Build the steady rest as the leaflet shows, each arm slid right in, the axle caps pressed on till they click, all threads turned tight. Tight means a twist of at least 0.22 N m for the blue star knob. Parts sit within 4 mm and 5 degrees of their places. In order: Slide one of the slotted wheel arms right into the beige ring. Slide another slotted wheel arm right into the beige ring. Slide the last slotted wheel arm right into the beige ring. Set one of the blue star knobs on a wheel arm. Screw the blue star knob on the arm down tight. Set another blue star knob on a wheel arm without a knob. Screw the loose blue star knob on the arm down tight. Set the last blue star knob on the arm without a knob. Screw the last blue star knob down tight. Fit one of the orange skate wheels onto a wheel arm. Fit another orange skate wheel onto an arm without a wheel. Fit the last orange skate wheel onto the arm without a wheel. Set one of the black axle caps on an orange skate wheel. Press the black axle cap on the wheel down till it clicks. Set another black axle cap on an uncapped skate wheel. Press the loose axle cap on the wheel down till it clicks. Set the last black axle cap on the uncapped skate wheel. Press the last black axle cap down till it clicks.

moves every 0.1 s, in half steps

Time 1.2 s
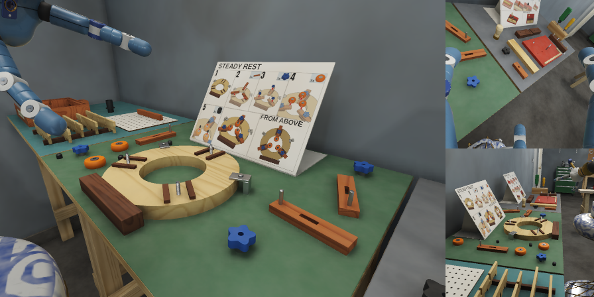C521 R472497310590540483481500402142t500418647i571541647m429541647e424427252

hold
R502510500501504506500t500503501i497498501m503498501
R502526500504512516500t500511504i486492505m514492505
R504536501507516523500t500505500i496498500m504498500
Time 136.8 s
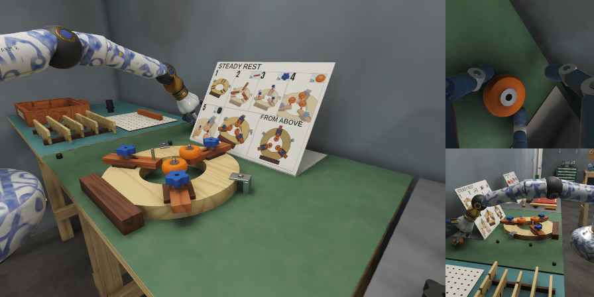C521 R481563491548579538585469457067t500458646i536521646m464521646e404493404

Rt500504499i496498499m504497499
Rt500501500i499499500m501499500
R500502500t500504500i497498500m503498500
Rt500504501
Rt500501501i500500501m500500501
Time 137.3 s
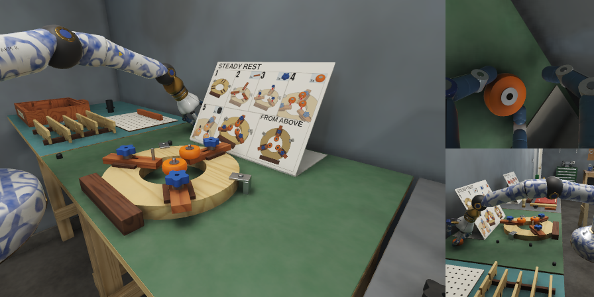C521 R481563491548579538585469457060t500462646i533519646m467519646e403493404

Rt500502500i496498500m504498500
Rt500503499i495497499m506496499
Rt500505499i493496499m507496499
Rt500505499i495497499m506496499
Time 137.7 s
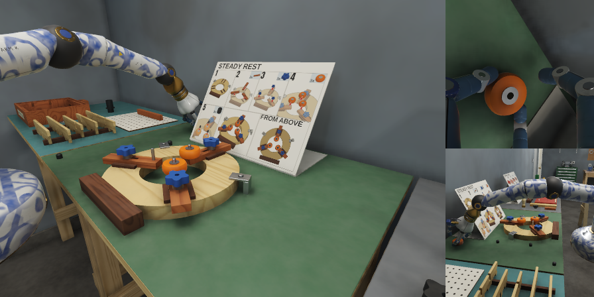C521 R481563491548579538585470457055t500462646i528517646m469519647e403493404

Rt500506499m505495499
Rt500504499m503495499
Rt500503499i501501500m502495499
R492488501t500502500i503501501m501496500
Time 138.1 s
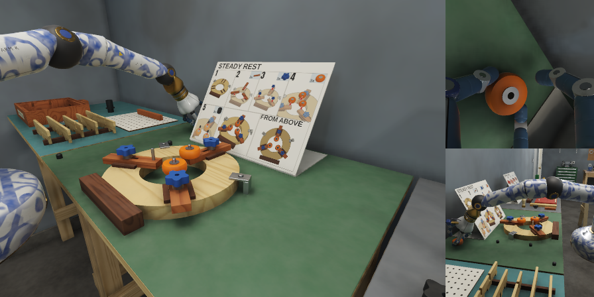C521 R481563491548579538585469457053t500463646i526515645m469519647e403493404

R479470505498498500500t500501500i503502501
R462446503496492501500m501497500
R449426495494484503500i502501500
R442418476495476505500m501498499
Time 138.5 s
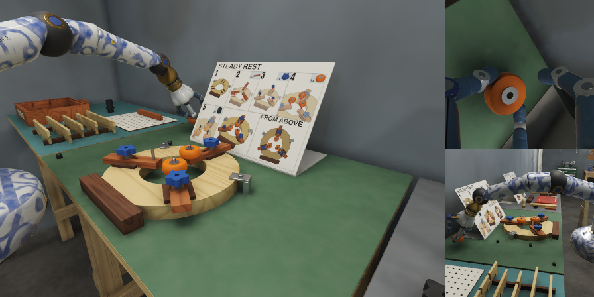C521 R474553491545581539588469463056t500462647i529517646m468519647e399483402

R445422453493474505500
R452434430493472505500
R463452412493470505500t500503499i499499500m503497499
R473468399493466507500t500505499i496498499m506496498
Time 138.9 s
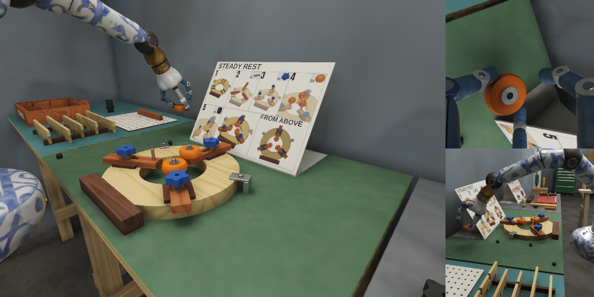C521 R464540478534583543594470483057t500462647i530517646m468519647e394459390

R482480391495466507500m507496498
R490490388497466505500t500505499
R494494388497464505500t500504499m504495499
R496496387497462505500t500503500i501501501m502495500
